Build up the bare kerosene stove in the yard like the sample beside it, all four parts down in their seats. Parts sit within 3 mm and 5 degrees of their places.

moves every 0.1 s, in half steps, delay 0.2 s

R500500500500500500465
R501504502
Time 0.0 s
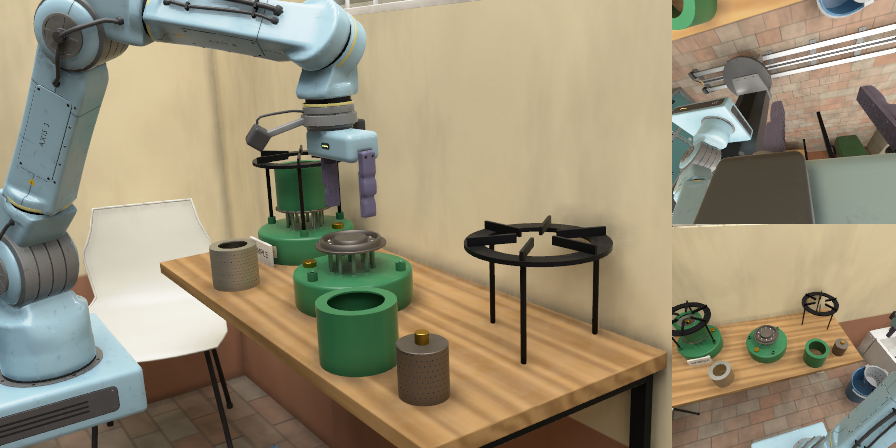C514 R495552480500600500551500414072e417492501

R504510507
R510526515
R517544525
R526560536
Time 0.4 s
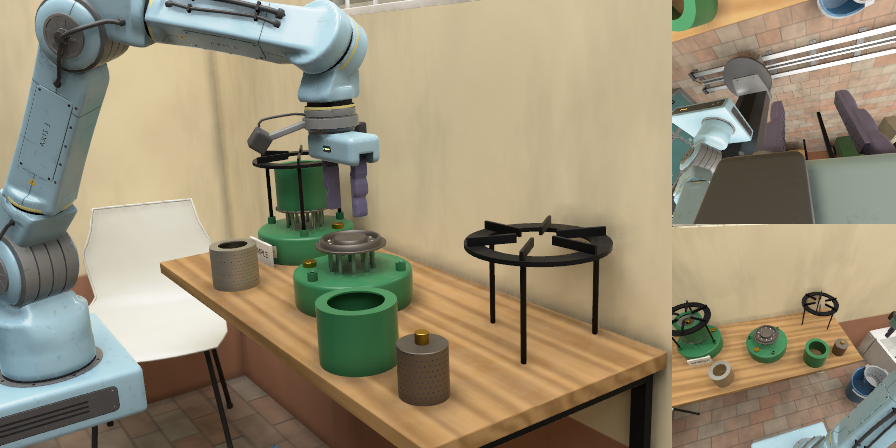C514 R496554481500600500551500414044e417492501

R530574545
R532580549
R533582550
R533584550
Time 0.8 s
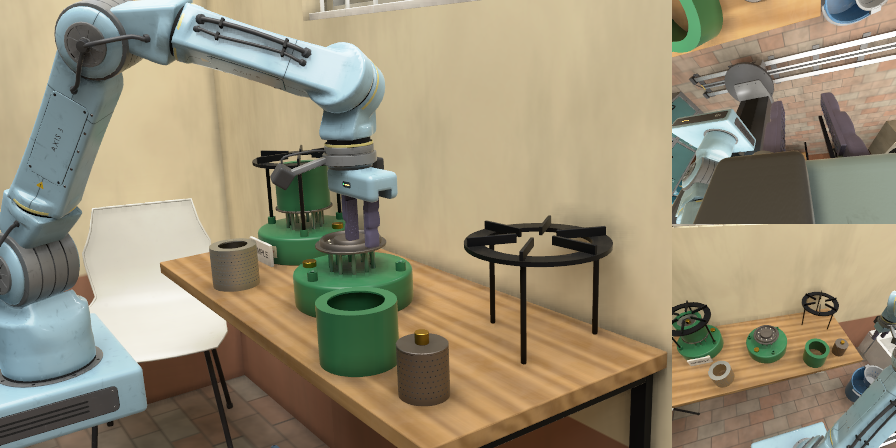C514 R501568490500600500551500414037e423495501

R534582548
R534582548
R532580549
R526566541e540534504
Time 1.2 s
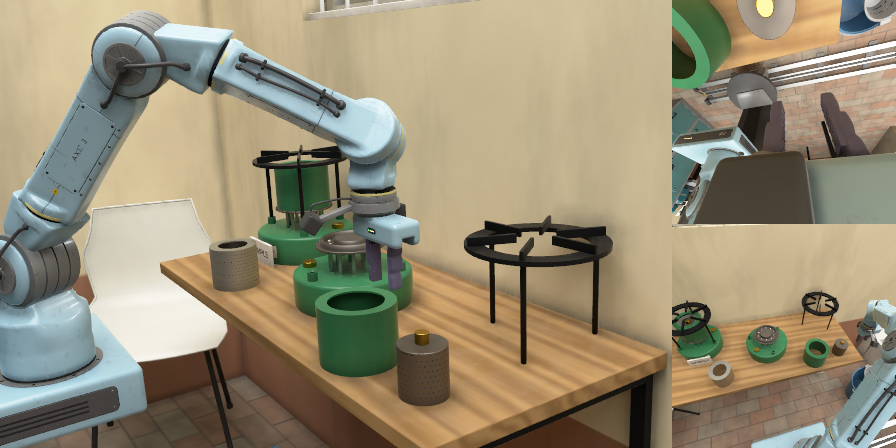C514 R509586500500600500551500414037e433502503

R520550530
R515532519
R508518511
R502506504
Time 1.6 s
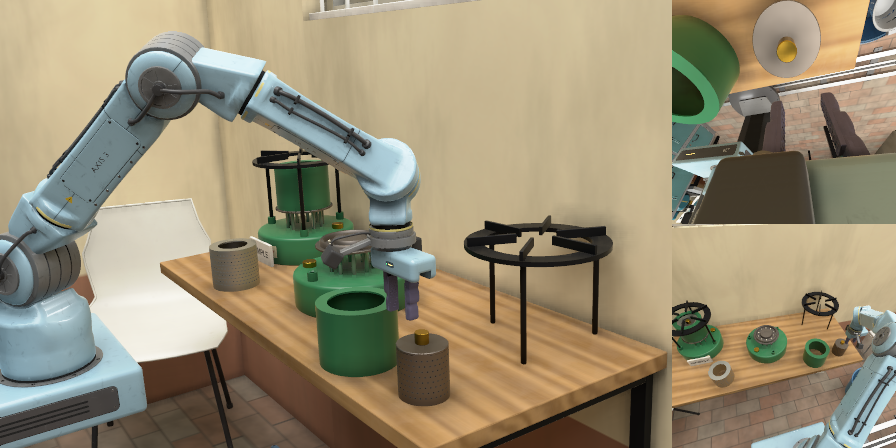C514 R514599508500600500551500414037e442509504

hold
hold
R500500500
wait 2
R501500502
R507504505
R514510509
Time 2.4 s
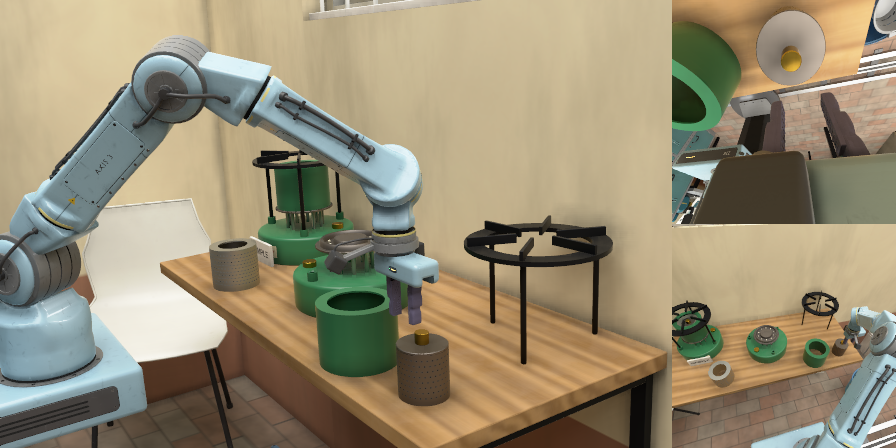C514 R515601509500600500551500414037e444511505

R526522516
R534530518
R527538513
R512540505
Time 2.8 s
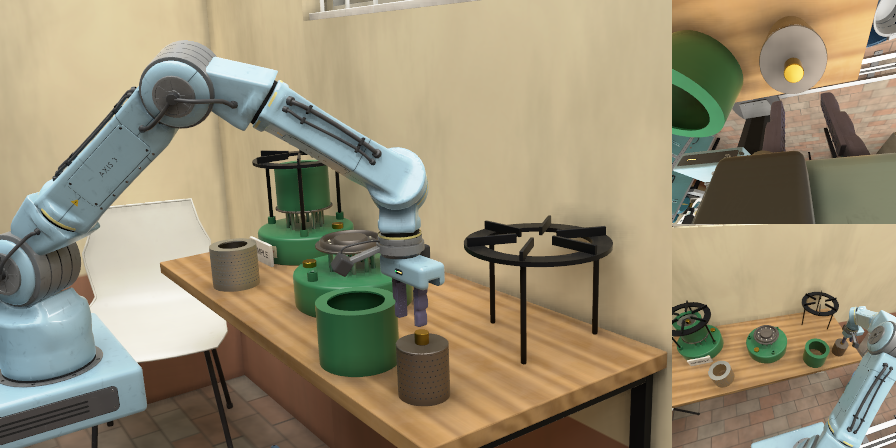C514 R517603511500600500551500414037e447514506

R504530500
R504520498
R503510496
hold
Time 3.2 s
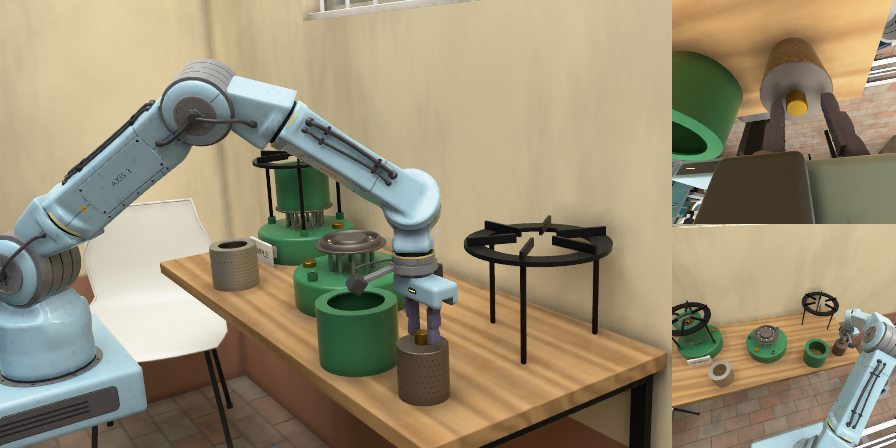C514 R522612513500600500551500414037e452519507

hold
hold
R500500500500500500463
hold
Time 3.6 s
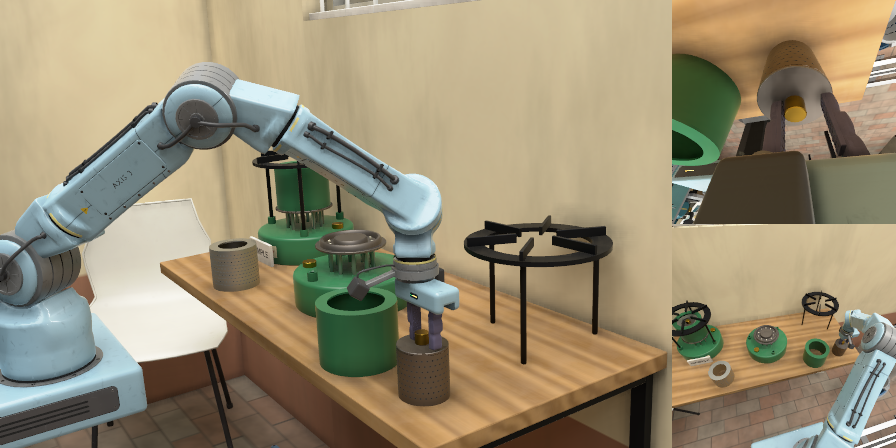C514 R522613513500600500551500414037e453520506

hold
hold
hold
hold
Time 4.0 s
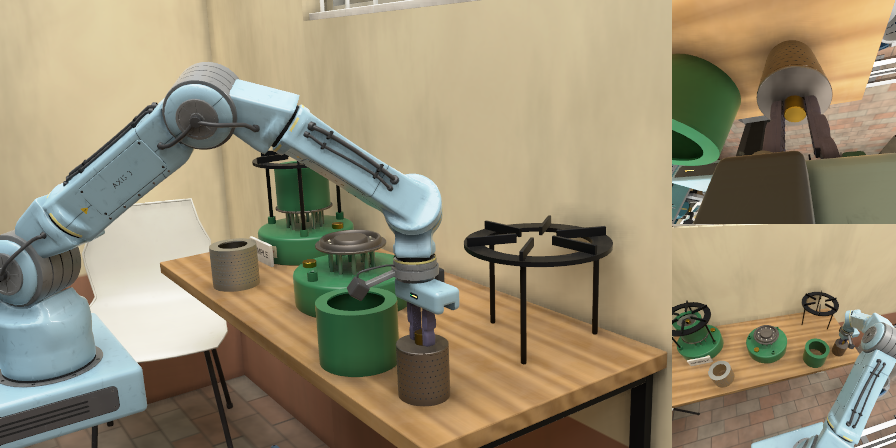C514 R522613513500600500551500414021e453520506

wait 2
R500490500
R499478503
R498458510
R497438520
R493418531
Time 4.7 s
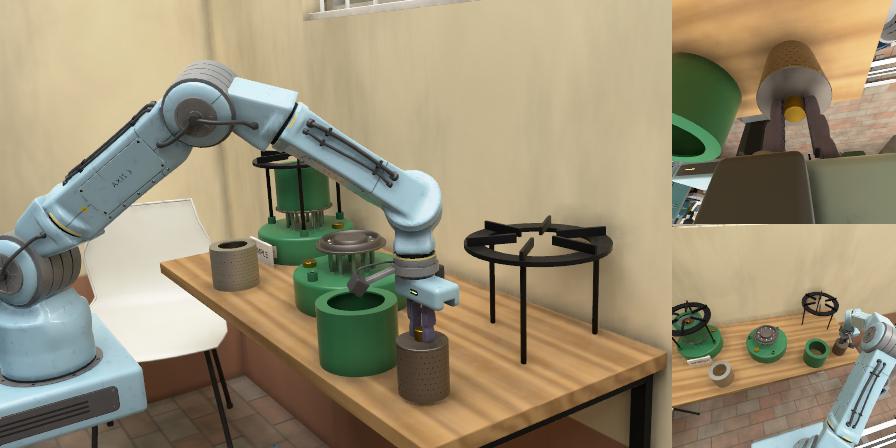C514 R522611513500600500551500414021e452519507

R492410540
R489412551
R486420564
R483438579e478472536
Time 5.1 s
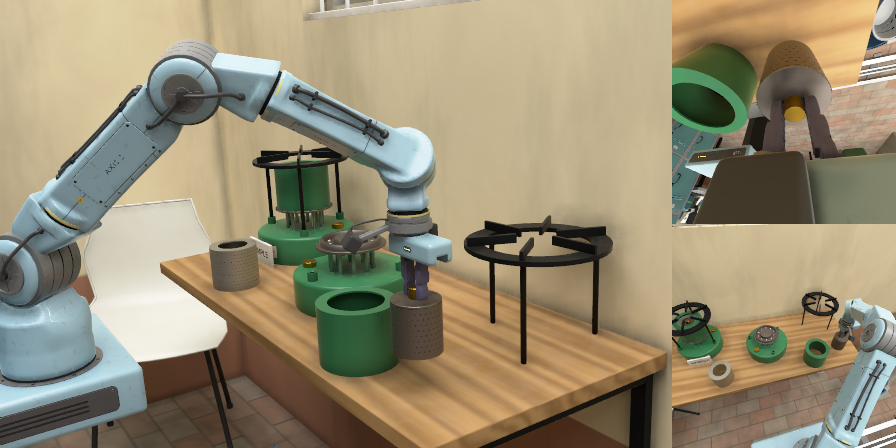C514 R521594519500600500551500414021e447511511

R480462592e486480537
R480478599
R479484602
R479488602
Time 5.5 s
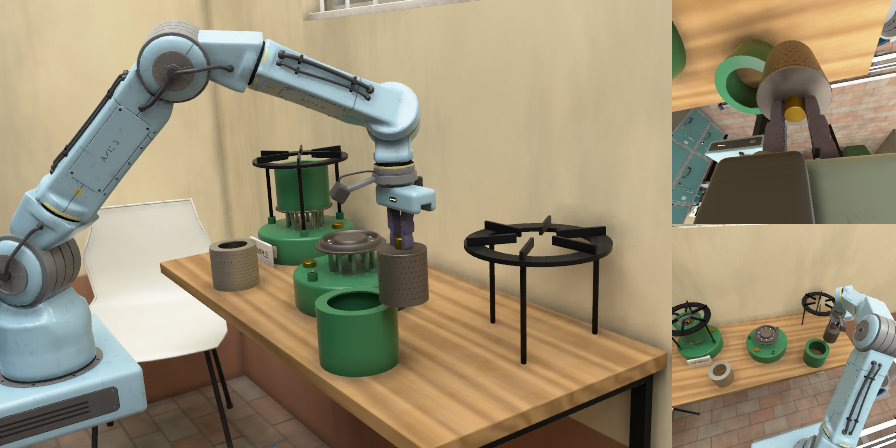C514 R517581536500600500551500414021e442504520

R479490602
R477488602
R477488602
R479488602
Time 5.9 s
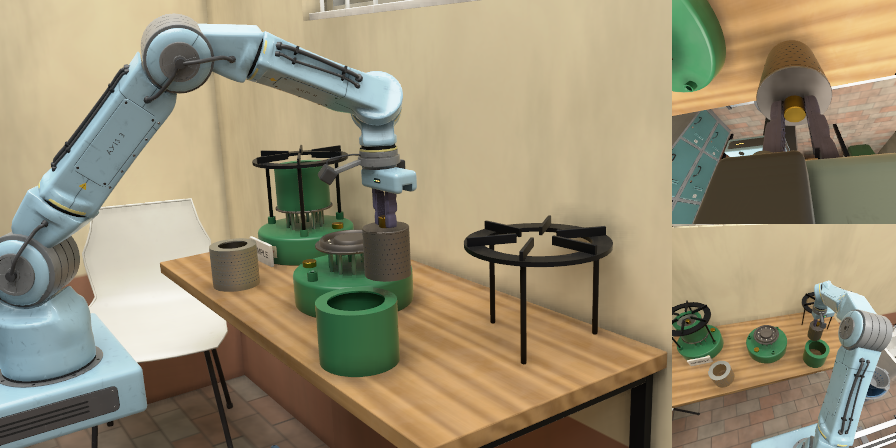C514 R512578559500600500551500414021e440502530

R480490603
R478490604e505510547
R477494602
R477496602
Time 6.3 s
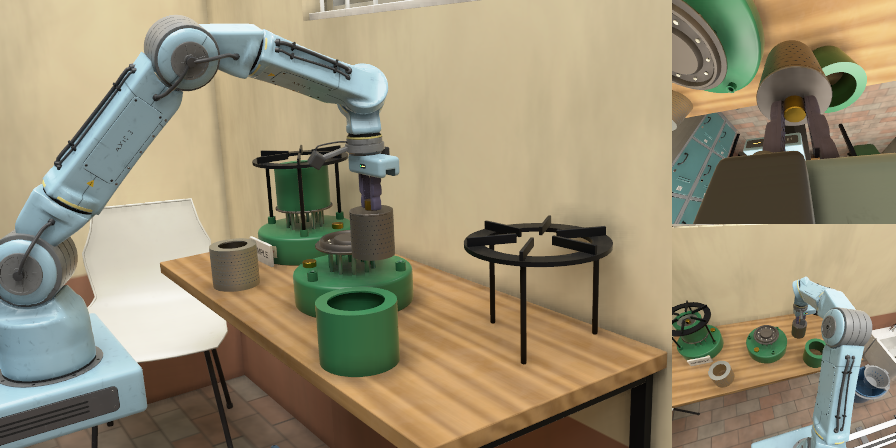C514 R507575581500600500551500414021e440503542

R477498602
R478500600
R480502594
R483500579
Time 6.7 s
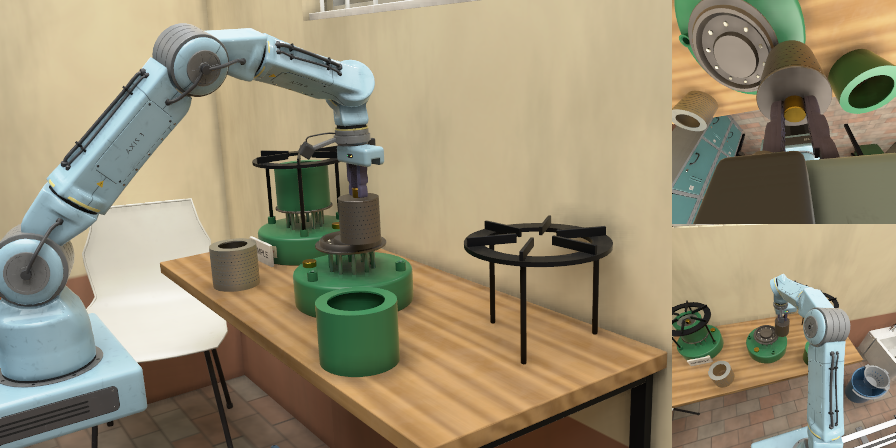C514 R502574604500600500551500414021e441506554

R488500558
R494500535
R498500517
hold
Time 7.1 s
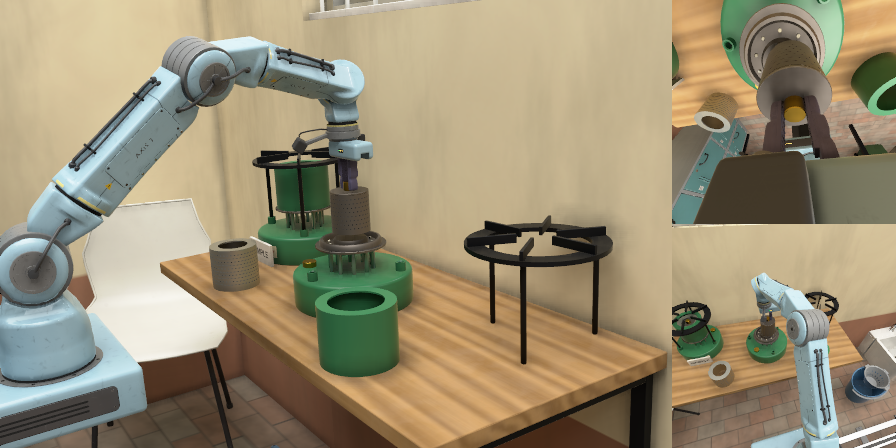C514 R498574621500600500551500414021e441511565

R498500501
hold
hold
hold
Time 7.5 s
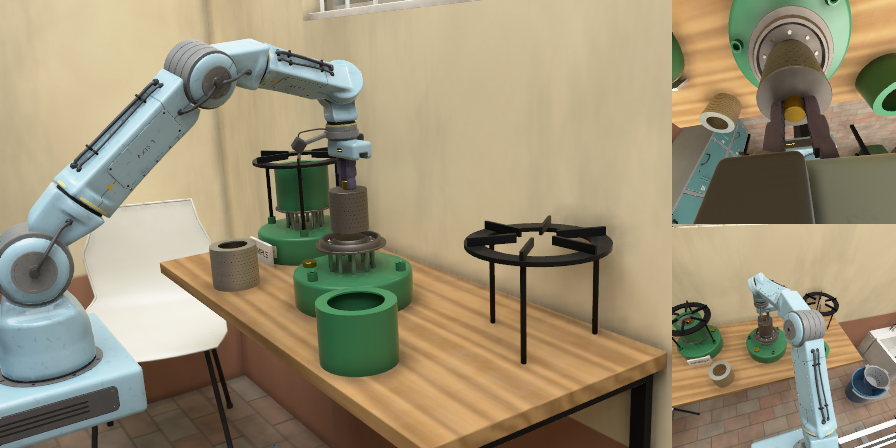C514 R498574623500600500551500414021e441512566

R500504500
R499510498
R499518498
R499520498
R500522500
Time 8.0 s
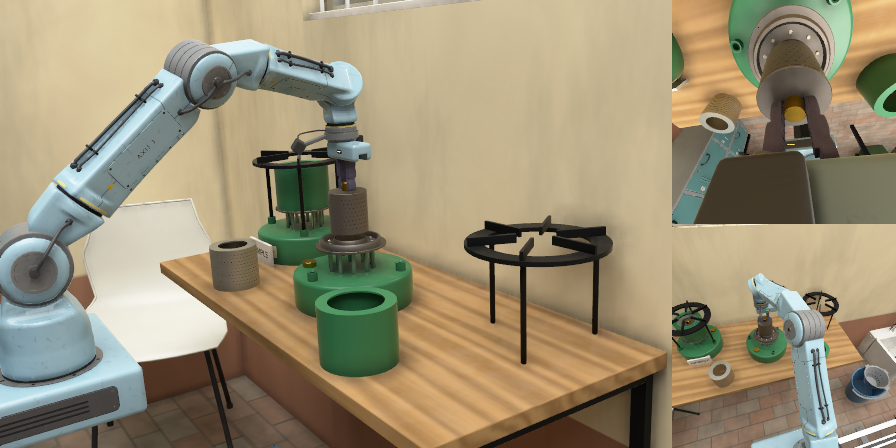C514 R498576623500600500551500414021e441512566

R502520499
R500516500
R500512500
hold
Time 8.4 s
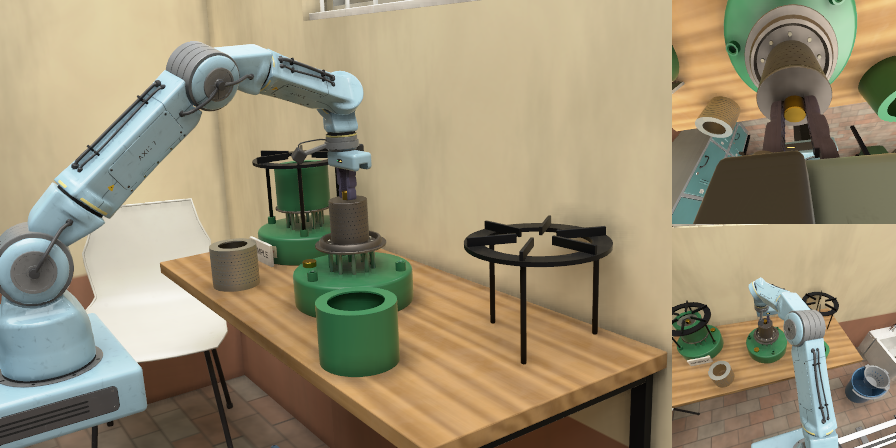C514 R498580623500600500551500414021e442513566

hold
R500502500
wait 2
R500502500500500500510
R500502500500500500507
hold
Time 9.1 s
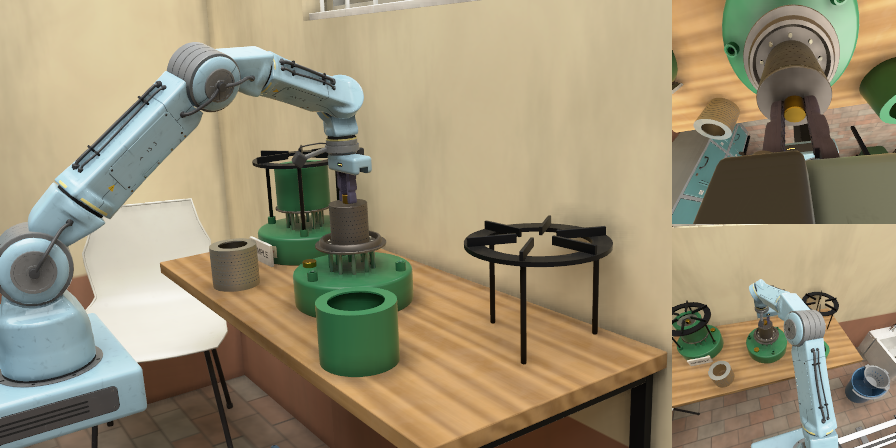C514 R498582623500600500551500414021e442513566

hold
R500500500
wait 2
R499492503
R497482504
R494464505
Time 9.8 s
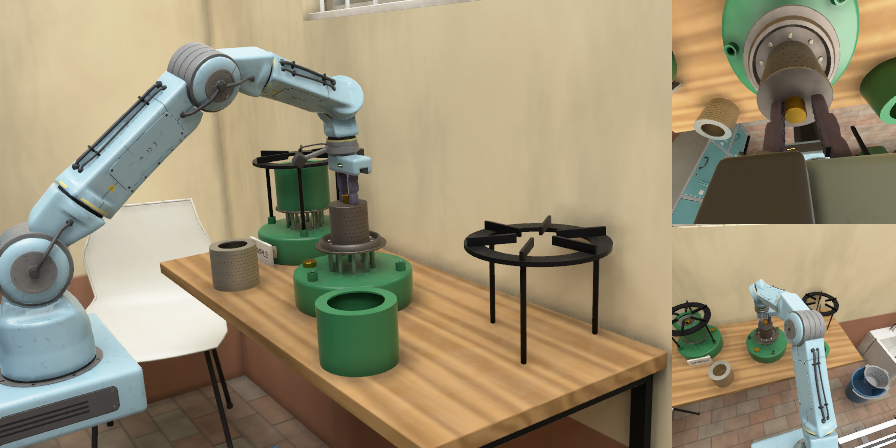C514 R498582623500600500551500414028e443513566

R489452506500500500507e489488497
R467464515500496500500
R444482527500490500500
R421496539500486500500
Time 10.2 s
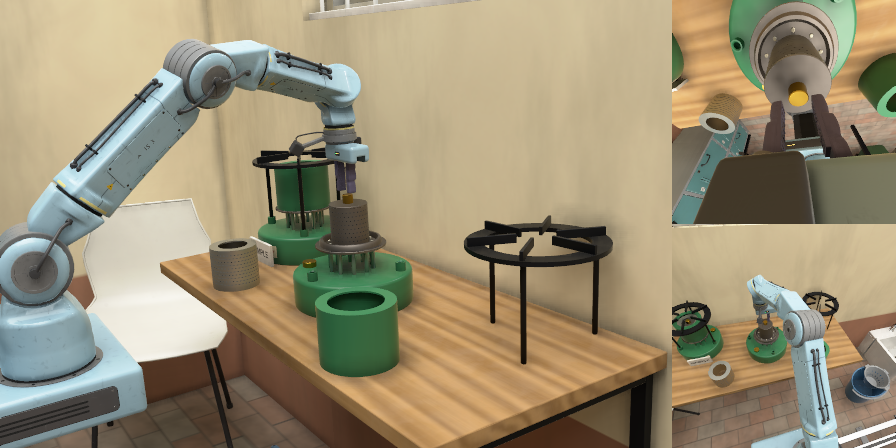C514 R496575624500600500551500414030e441511566

R411506542500484500500
R410518543500484500500
R409528546500484500500
R410536543498484501500
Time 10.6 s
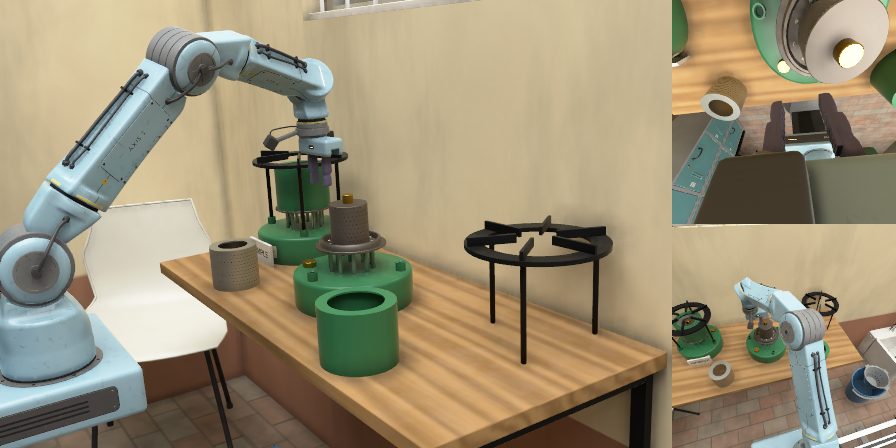C514 R481573632500600500559500419035e433505567

R413540541498482501500
R415544540501482502500
R413546541501484502500e488506524
R413544541500484500500e488508529
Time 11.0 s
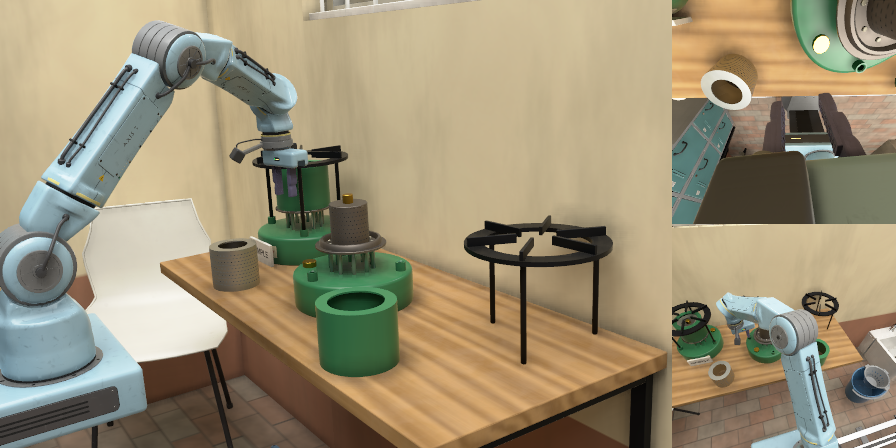C514 R461581641500600499569499428035e427503572

R416544542500484500500
R415544540500484500500
R417544539500484500500
R417542539500484500500
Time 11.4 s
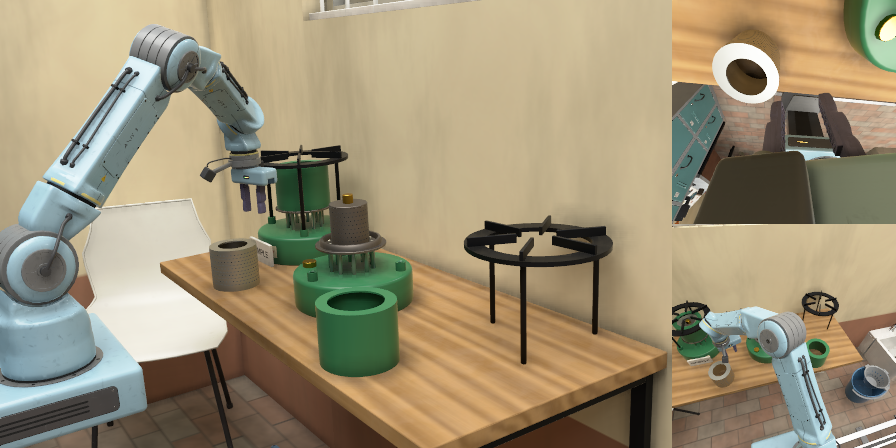C514 R442591650500600500578500437035e424505579

R420540537500484500500
R434534530500488500500
R453524522502492499500
R473514514500494500500
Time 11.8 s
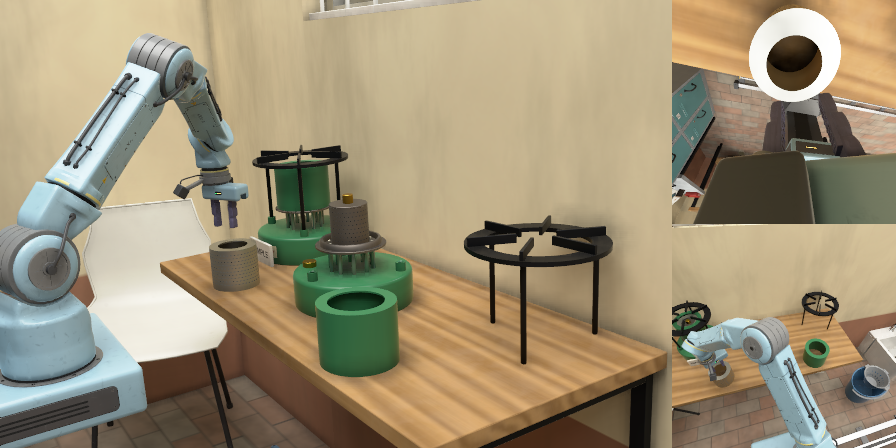C514 R424600658500600499585500447035e419508588

R486508507
R495502503
hold
hold
